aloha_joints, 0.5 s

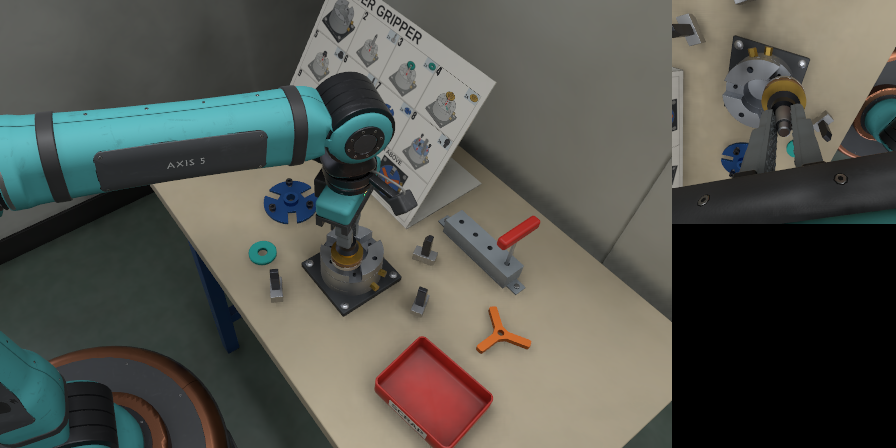R joints 6 -9 106 0 82 -135, 566 -55 162, 0 0 -100, -78 -63 0, 15. Camera 324 -507 840, 27 55 -79, 90 -44 0
[0.111, -0.151, 1.854, 0.003, 1.435, -2.364, 0.14]

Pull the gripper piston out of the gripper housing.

[0.306, -0.230, 1.991, 0.000, 1.379, -2.558, 0.00]
